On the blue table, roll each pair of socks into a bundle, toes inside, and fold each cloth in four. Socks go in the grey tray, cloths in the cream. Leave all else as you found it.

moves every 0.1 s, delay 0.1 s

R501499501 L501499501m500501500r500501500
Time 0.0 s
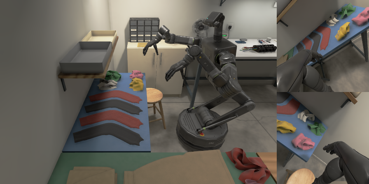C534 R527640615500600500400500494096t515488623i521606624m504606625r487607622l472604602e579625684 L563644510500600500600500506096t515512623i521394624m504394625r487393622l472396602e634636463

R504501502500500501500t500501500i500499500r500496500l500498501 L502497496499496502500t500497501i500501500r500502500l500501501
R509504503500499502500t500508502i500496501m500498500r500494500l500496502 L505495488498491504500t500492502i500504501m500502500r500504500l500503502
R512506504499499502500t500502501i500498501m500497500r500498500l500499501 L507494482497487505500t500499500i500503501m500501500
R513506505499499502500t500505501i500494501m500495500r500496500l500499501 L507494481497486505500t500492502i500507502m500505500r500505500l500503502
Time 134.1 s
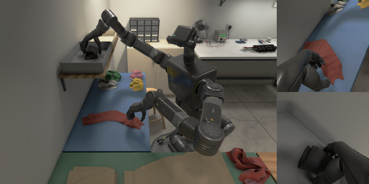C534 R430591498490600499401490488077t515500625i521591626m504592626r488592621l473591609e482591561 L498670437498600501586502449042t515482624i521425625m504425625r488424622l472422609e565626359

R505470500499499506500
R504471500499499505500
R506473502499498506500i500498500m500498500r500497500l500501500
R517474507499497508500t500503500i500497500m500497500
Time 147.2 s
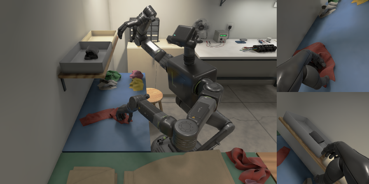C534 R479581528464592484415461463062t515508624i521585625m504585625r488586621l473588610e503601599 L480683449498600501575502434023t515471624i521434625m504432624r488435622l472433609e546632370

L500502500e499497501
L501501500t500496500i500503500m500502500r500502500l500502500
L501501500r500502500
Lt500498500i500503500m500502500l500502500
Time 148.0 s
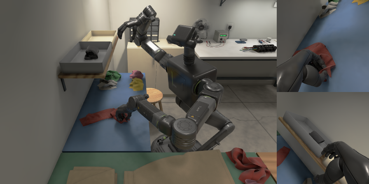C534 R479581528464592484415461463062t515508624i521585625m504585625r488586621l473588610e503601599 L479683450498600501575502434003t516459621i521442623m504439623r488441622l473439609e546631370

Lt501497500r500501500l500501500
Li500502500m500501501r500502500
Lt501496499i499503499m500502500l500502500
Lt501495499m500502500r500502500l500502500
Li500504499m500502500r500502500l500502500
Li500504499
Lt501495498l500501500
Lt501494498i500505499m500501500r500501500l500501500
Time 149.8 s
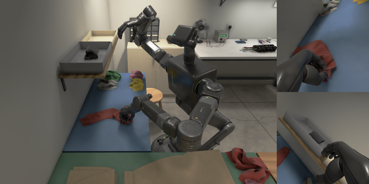C534 R479581528464592484415461463062t515508624i521585625m504585625r488586621l473588610e503601599 L485682447499600501578502438000t515458622i521444625m504444624r488447622l472445609e550630367

L514499491500497500500
L514499491500497499500t501492498
L514499491500496499500
L514499491500496500500
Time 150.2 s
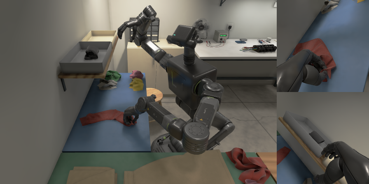C534 R479581528464592484415461463062t515508624i521585625m504585625r488586621l473588610e503601599 L490682443499600501581501442000t515459622i521444625m504444624r488447622l472445609e555630364

L515499492500497500500t501491497i500507498m500502500r500501500l500501500
L514499493499497500500
L509499495
L503499498500499499500i499508497m500503499r500501500l500501500
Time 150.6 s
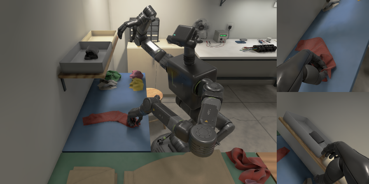C534 R479581528464592484415461463062t515508624i521585625m504585625r488586621l473588610e503601599 L496682440499600500585500447000t515458623i521444625m504444625r488448622l472446609e561631361

Lt501491497
Lr500501500
hold
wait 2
L500495501498500497500
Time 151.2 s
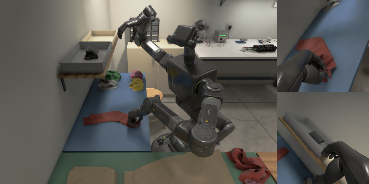C534 R479581528464592484415461463062t515508624i521585625m504585625r488586621l473588610e503601599 L496682439500600500585500447000t515458623i521444625m504445624r488449622l472447609e561630361

L499491502496500493500
L497489502494500492500
L497489502494500491500e480482511
L494490504493500489500
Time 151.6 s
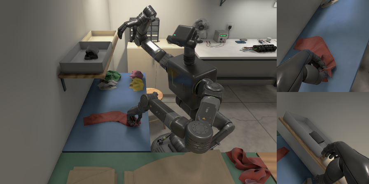C534 R479581528464592484415461463062t515508624i521585625m504585625r488586621l473588610e503601599 L496679440508600495584490447000t515458623i521444625m504445624r488449622l472447609e556627363

L490491506492500487500
L489492507491500487500
L489493507491500487500i499508497
L489496508492500487500
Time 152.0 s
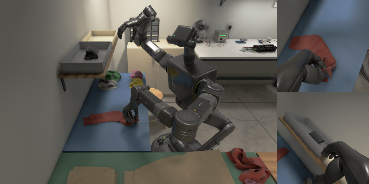C534 R479581528464592484415461463062t515508624i521585625m504585625r488586621l473588610e503601599 L493676441524596485581472449000t515458623i521444625m504445624r488449622l472447609e544620372

L488500508493500488500
L488502508493501489500t501490496
L488503508493501490500
L490505507494500492500
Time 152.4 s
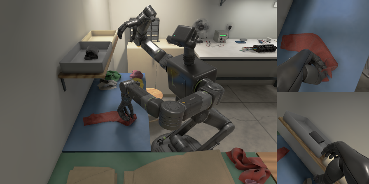C534 R479581528464592484415461463062t515508624i521585625m504585625r488586621l473588610e503601599 L488675445543586473573449454000t515458623i520444625m504445624r488449622l472447609e532617384

L492508505496500494500
L493509505497500495500
L494508504497500496500
L495504503501500502500t501494498i500506498m500501500r500499500l500499500
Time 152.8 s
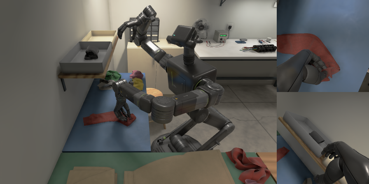C534 R479581528464592484415461463062t515508624i521585625m504585625r488586621l473588610e503601598 L484678448552579467566438458000t515458623i520444625m504445624r488449622l472447609e525619393

L497499502505500508500t500502500i501501499m500498500r500494500l500495500
L499497501507500511500t500507501i501498500m500496501r500493500l501494500e510498484
L500498501507500512500t500507501i500497500r500493500l500494500
L499498501507500512500t500510502i500494501m500494501r500493500l500493500
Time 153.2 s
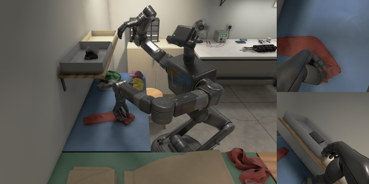C534 R479581528464592484415461463062t515508624i521585625m504585625r488586621l473588610e503601598 L482679449548583470570444456000t515460623i521444625m504444625r488446621l472444609e527619391

L498498501507500511500t500505501i500496500m500497500l500495500
L498497501508500511500t500504500i500496500m500496500r500495500l500495500
L499498501508500511500t500501500i500498500r500498500l500498500
L500498500507500511500t500503500i500496500m500496500r500496500l500496500
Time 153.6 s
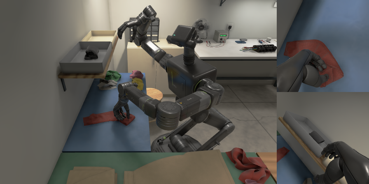C534 R479581528464592484415461463062t515508624i521585625m504585625r488586621l473588610e503601599 L480679450531593481579464450015t515469625i521438625m504439625r488438621l472436609e532621384

L500498500507500512500t500502500i500498500r500498500
L499498501507499512500t500504500i500496500m500496500r500496500l500496500
L499499501508499511500t500502500i500498500m500498500r500498500l500498500
L499498501508500511500t500504500i500496500m500496500r500496500l500496500
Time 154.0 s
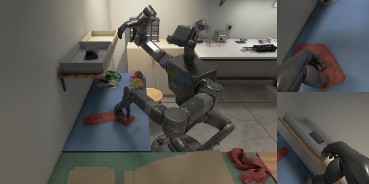C534 R479581528464592484415461463062t515508624i521585625m504585625r488586621l473588610e503601599 L478679451514599491584483448022t515472625i521435625m504435625r488435621l472432609e537624378

L499498501507500511500t500502500i500498500m500498500r500498500l500498500e512507489
L497499502505500509500t500503500i500497500m500497500r500497500l500497500
L495499503504500507500
L494499504504500506500t500503500i500497500m500498500r500497500l500497500
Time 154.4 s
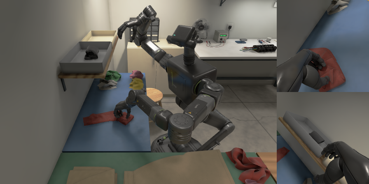C534 R479581528464592484415461463062t515508624i521585625m504585625r488586621l473588610e503601599 L477678452499600501585501447028t515475625i521432625m504431625r488431621l472429609e542627373

L494499504504500505500m500498500
L494499504504500505500t500502500i500498500m500498500r500498500l500498500
L494498504503500505500t501502500i500498500m500498500r500498500l500498500
L495493503t501504500i500497500m500497500r500497500l500497500
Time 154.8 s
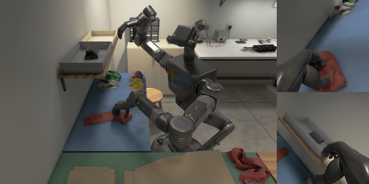C534 R479581528464592484415461463062t515508624i521585625m504585625r488586621l473588610e503601599 L473678454491599506584511447034t515478625i521429625m504429625r488428621l472426609e542630373

L496487502499500500500i500498500r500498500
L496484502498500498500t500504500i500497500m500496500r500497500l500497500
L499484501498500497500t500502500
L510488494499500497500t500502500i500497500m500497500r500497500l500497500
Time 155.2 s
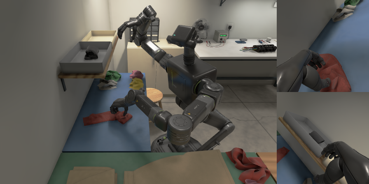C534 R479581528464592484415461463062t515508624i521585625m504585625r488586621l473588610e503601599 L471674455490599506584512447041t515481624i521426625m504426625r488425621l472423609e541628374

L522492486499500498500t500502500
L527493482499500498500t500502500i500498500m500498500r500498500l500498500e520491484
L528492482499500498500t500502500i500498500r500498500l500498500
L528493484499500498500t500502500i500498500m500498500r500498500
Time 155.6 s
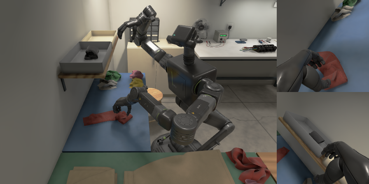C534 R479581528464592484415461463062t515508624i521585625m504585625r488586621l473588610e503601599 L478670451493600504584508447046t515484624i521423625m504423625r488423621l472420609e546625370

L525494485499500498500
L515496490499500499500r500499500
L506498496
hold
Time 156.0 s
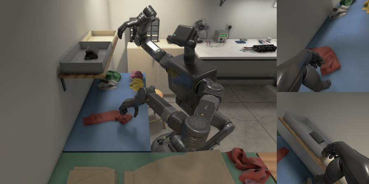C534 R479581528464592484415461463062t515508624i521585625m504585625r488586621l473588610e504601599 L487668445495600503585505447049t515485624i521421625m504421625r487421621l472419609e554623365

hold
L503508497501504501500
L504517494502507502500t500498500i500501500r500501500
L505521492502508503500t500499500m500501500
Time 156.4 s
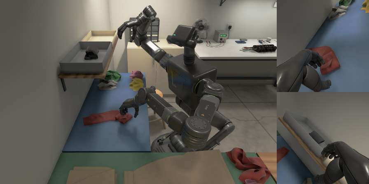C534 R479581528464592484415461463062t515508624i521585625m504585625r488586621l473588610e504601599 L488670445495600503583506445049t515485624i521421625m504421625r487420621l472419609e555624364

L504519493502508503500
L500513499501505502500
L495506505
L492502507
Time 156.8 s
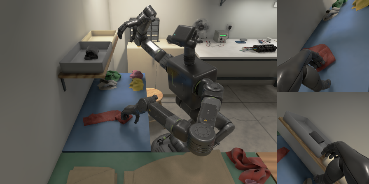C534 R479581528464592484415461463062t515508624i521585625m504585625r488586621l473588610e503601599 L489678442492599506577510437048t515484625i521422625m504422625r487421621l472419609e559630362

L492502507
L492502507
L493502507e489498506
L495504505500500500500
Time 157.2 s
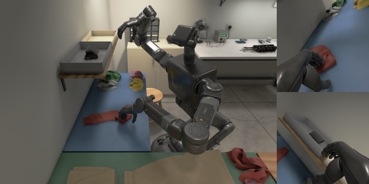C534 R479581528464592484415461463062t515508624i521585625m504585625r488586621l473588610e503601599 L485679446492599506577510437048t515484625i521422625m504422625r487421621l472419609e554631364

L496505504
L497506503500500499500
L498506502t500498500i500502500m500502500r500502500l501502500
L499504502t500496500m500501500r500506500l501507500
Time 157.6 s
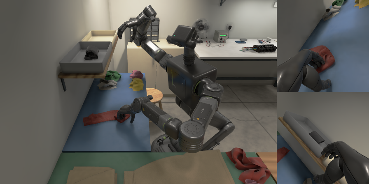C534 R479581528464592484415461463062t515508624i521585625m504585625r488586621l473588610e503601599 L482681448493600506577510437047t515484625i521422625m504422625r487421621l472419609e551631366

L499503501500500500500t500498500m500501500r500502500l500501500
L499503501500500500500t500499500r500505500l500505500
L499502501500500500500t500494499i500503500m500501501r500504500l500504500
L499502501500500500500t500495500i500504500m500503501l500504500
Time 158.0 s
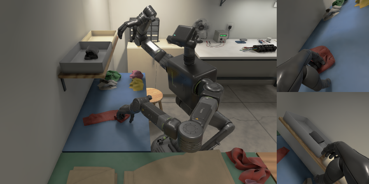C534 R480581528464592484415461463062t515508624i521585625m504585625r488586621l473588610e503601599 L481682449492599507577511437042t515482625i521425625m504425624r487426621l472423609e550632367

L499502501i500504500m500503501r500503500l500504500
L499502502498500497500t500497500i500504500m500503501
L498501502495500494500i500500501m500499501r500503500l500504500
L498501502494500493500t500493499i500502500m500500501r500503500l500503500
